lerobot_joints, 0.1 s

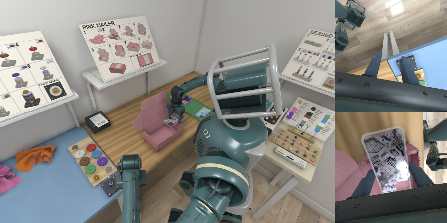R joints 80 72 -83 133 86 -90 -3, 328 -267 916, 0 0 -100, -89 45 0, 75. L joints 84 69 -82 131 86 -91 1, 358 255 943, 9 -1 -100, 87 49 7, 40. Torso joints 369. Base. Camera 144 528 1663, 22 -73 -65, -94 -33 5
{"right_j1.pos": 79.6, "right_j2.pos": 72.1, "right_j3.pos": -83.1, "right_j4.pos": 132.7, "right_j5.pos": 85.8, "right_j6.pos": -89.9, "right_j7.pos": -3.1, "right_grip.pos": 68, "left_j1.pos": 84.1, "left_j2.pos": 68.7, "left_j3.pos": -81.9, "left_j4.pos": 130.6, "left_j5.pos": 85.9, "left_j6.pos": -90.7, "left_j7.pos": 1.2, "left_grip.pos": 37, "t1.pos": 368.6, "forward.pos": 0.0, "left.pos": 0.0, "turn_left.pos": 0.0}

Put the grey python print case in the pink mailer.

{"right_j1.pos": 81.6, "right_j2.pos": 58.4, "right_j3.pos": -85.6, "right_j4.pos": 126.9, "right_j5.pos": 85.0, "right_j6.pos": -90.0, "right_j7.pos": 4.6, "right_grip.pos": 61, "left_j1.pos": 84.1, "left_j2.pos": 68.7, "left_j3.pos": -81.8, "left_j4.pos": 130.6, "left_j5.pos": 86.0, "left_j6.pos": -90.7, "left_j7.pos": 1.1, "left_grip.pos": 37, "t1.pos": 368.0, "forward.pos": 0.0, "left.pos": 0.0, "turn_left.pos": 0.0}
